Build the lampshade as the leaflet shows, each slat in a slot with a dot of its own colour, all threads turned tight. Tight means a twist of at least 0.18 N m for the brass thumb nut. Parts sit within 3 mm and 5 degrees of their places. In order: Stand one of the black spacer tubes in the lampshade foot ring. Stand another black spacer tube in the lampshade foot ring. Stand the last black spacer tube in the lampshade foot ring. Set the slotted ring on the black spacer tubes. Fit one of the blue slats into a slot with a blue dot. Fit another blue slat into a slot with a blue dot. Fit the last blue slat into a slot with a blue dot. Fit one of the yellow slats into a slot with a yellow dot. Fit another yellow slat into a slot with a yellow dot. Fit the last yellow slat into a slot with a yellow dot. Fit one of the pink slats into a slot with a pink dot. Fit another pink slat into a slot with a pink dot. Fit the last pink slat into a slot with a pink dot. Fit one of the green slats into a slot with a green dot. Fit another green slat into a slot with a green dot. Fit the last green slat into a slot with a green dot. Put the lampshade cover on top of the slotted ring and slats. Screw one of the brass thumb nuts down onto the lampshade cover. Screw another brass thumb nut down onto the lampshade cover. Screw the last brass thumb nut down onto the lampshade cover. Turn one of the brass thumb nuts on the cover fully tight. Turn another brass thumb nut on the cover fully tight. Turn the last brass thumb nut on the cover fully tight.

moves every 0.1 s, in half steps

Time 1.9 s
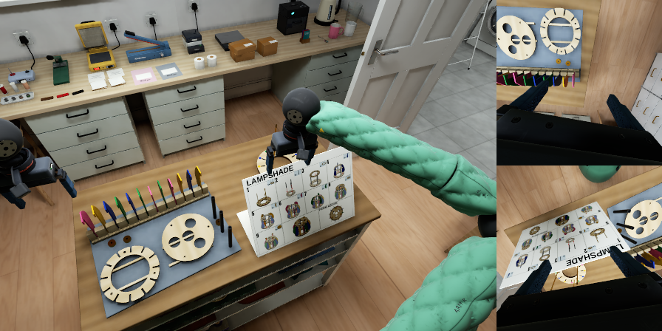C549 R533656388500600500405500470110e638621321 L374656357500600500405500470110e308619250

R498496496 L498498496
R498494496 L498494496
R498486496e491486509 L498486496e503492512
R498474496e491472509 L499474498e503478512
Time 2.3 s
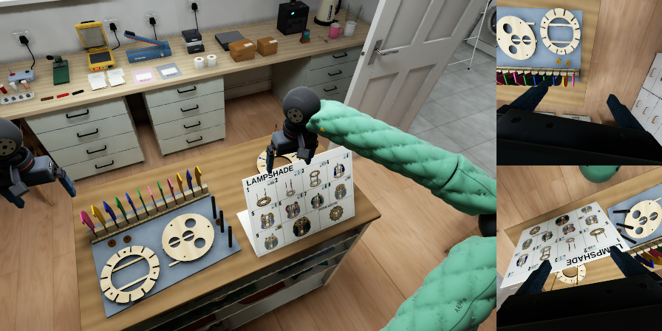C549 R532654388500600500405500470110e638621321 L374655357500600500405500470110e308619250

R498460496e491460509 L501462497e503466512
R498452496e489456510 L500454496e503462512
R498446496e489454510 L498446496e503460512
R499446498e489454510 L498448496e503460512
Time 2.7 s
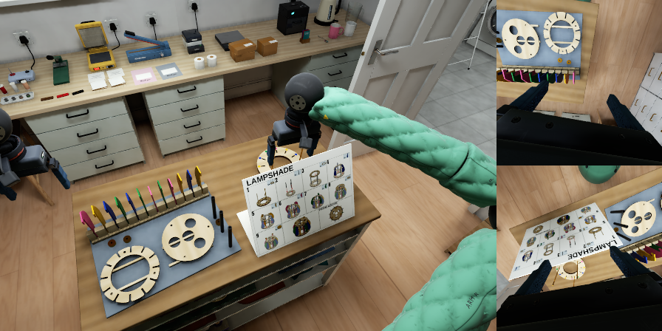C549 R532645388500600500405500470110e638613321 L374645357500600500405500470110e308610250

R499454498e492456510 L499456498e503460512
R499454498e491454509 L499456498e503460512
R500456496e491454509 L498456496e503460512
R500456496e491454509 L498456496e502460510
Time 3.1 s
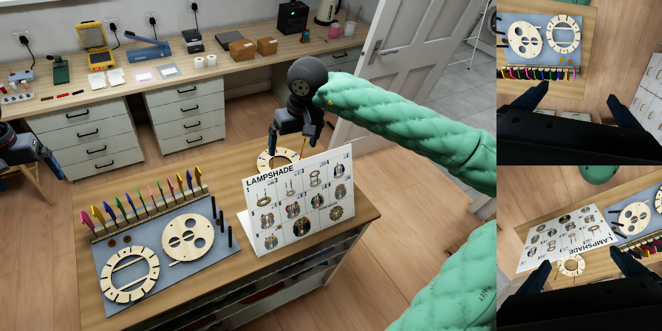C549 R533636388500600500405500470110e638604320 L374637357500600500405500470110e308602250

R498456496e492456510 L498458496e503462512
R498456496e490454511 L498456496e503462512
R498456496e490454511 L498456496e503462512
R498454496e491454509 L498454496e503460512
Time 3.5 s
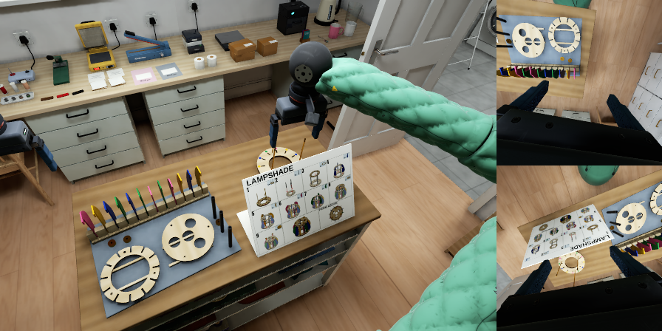C549 R533627388500600500405500470110e638595320 L374628357500600500405500470110e308593250

R498454496e490454511 L499456498e503460512
R498452496e490452511 L498454496e503458512
R498450496e490450511 L498452496e503458512
R498450496e491450509 L500452496e503458512
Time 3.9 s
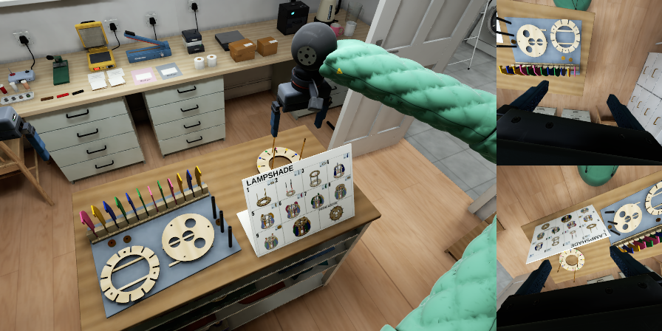C549 R532618388500600500405500470110e638586321 L374619357500600500405500470110e308584250

R500454496e491454509 L500454496e504460514
R501458497e492456510 L498458496e504462514
R499458498e490456511 L499458498e503460512
R498464496e490456511 L499466498e501462513
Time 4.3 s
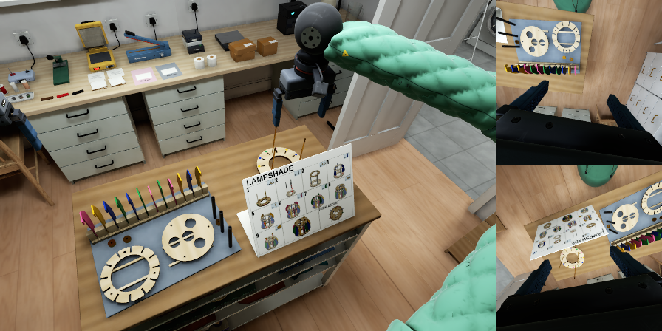C549 R533610388500600500405500470110e638577320 L374610357500600500405500470110e308575250

R498474496e492466510 L498476496e501472513
L498488496
R498494496 L498494496
hold
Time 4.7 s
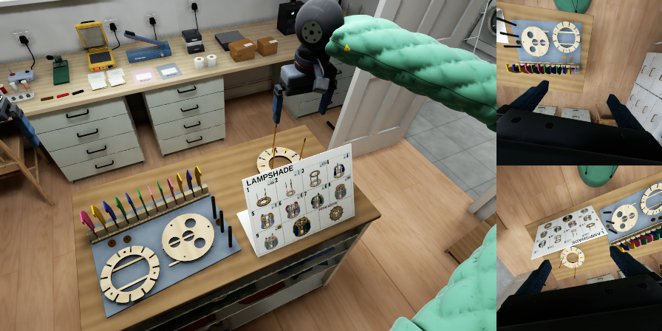C549 R533608388500600500405500470110e638574321 L374609357500600500405500470110e308571250

hold
hold
hold
B500497500
B501493500
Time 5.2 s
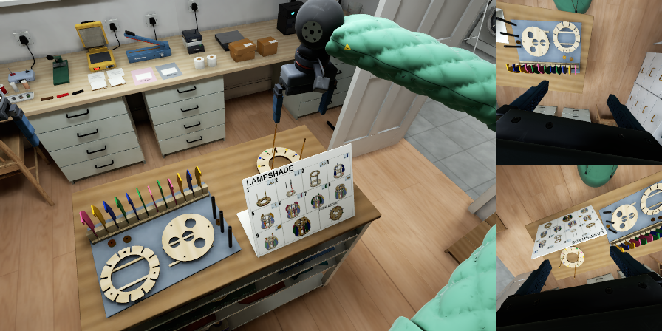C549 R533608388500600500405500470110e639574321 L374609357500600500405500470110e308571250

B501487500
B502480500
B503474500
B503469500
